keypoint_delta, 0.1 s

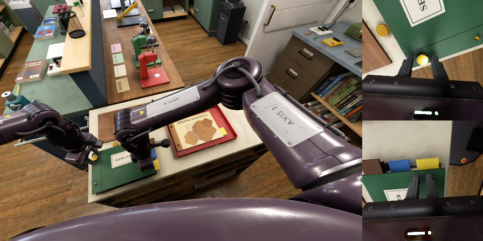R -134 614 209, 0 100 0, 32 0 -95, 13. L -369 610 230, 0 100 0, -15 0 -99, 36. Base. Head -6 55. Camera 659, 0 82 57, 100 0 0

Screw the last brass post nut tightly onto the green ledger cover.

R501503499500500501499500501 L500490500508499499492499501 B500500500
